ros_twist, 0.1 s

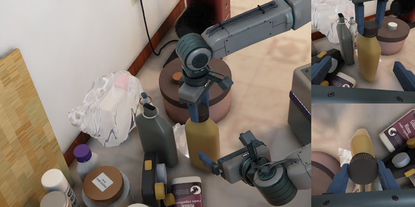R 551 -183 257, 1 0 -100, 77 64 0, 48. L 545 -40 262, 16 -90 -41, -99 -14 -7, 110. Camera 783 556 1110, -11 -69 -72, -94 30 -15

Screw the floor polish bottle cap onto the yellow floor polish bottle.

right_twist: {linear: {x: 0.000, y: 0.000, z: 0.004}, angular: {x: 0.00, y: 0.00, z: -0.54}}
right_gripper: {position: 0.038}
left_twist: {linear: {x: 0.000, y: 0.000, z: 0.000}, angular: {x: 0.00, y: 0.00, z: 0.00}}
left_gripper: {position: 0.110}
